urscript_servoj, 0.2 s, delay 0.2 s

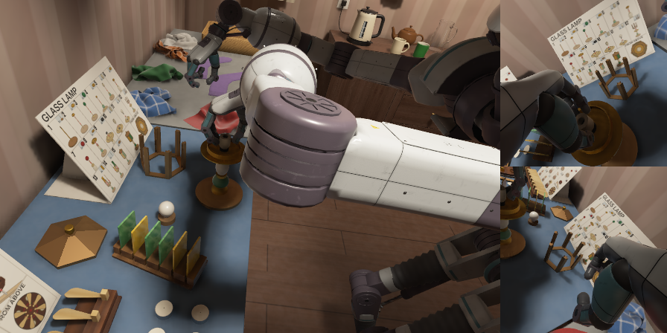R joints 82 62 -37 81 94 -76 -34, 775 -491 967, -4 3 -100, 71 70 0, 16, tips 24 33 134, 25 83 136, 9 54 93. L joints 127 10 -100 106 60 -89 108, 658 -190 968, -1 -2 -100, -99 -15 2, 34, tips 21 -31 153, 34 -85 155, 9 -85 154. Torso joints 407. Base. Camera 618 588 1481, -4 -79 -61, -99 -6 14
servoj([1.4320, 1.0901, -0.6476, 1.4223, 1.6342, -1.3336, -0.6016]) # right
rq_move(222) # right
set_thumb([0.024, 0.033, 0.134]) # right
set_index([0.025, 0.083, 0.136]) # right
set_middle([0.009, 0.054, 0.093]) # right
servoj([2.2197, 0.1665, -1.7379, 1.8578, 1.0472, -1.5593, 1.8925]) # left
rq_move(183) # left
set_thumb([0.021, -0.031, 0.153]) # left
set_index([0.034, -0.085, 0.155]) # left
set_middle([0.009, -0.085, 0.154]) # left
set_torso([0.407])
set_base([0.000, 0.000, 0.0000])

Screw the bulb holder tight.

servoj([1.4311, 1.0895, -0.6454, 1.4240, 1.6330, -1.3340, -0.6003]) # right
rq_move(221) # right
set_thumb([0.024, 0.033, 0.133]) # right
servoj([2.2871, -0.0148, -1.8104, 1.6502, 1.3524, -1.8237, 2.4620]) # left
rq_move(184) # left
set_base([0.000, 0.000, 0.0002])
